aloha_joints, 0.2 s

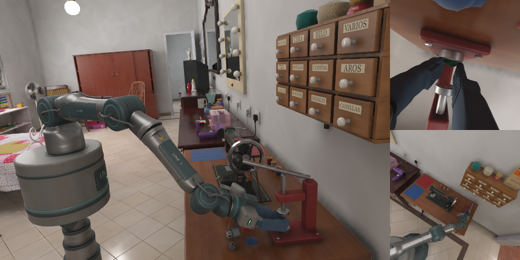R joints 37 83 52 -69 -40 48, 819 -409 807, 92 5 -39, -3 100 5, 21. Torso joints 213. Camera 563 -1090 1278, 2 97 -25, 100 -4 -8
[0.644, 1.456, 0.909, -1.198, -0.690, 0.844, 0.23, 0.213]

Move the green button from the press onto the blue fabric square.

[0.644, 1.458, 0.913, -1.200, -0.692, 0.845, 0.19, 0.213]
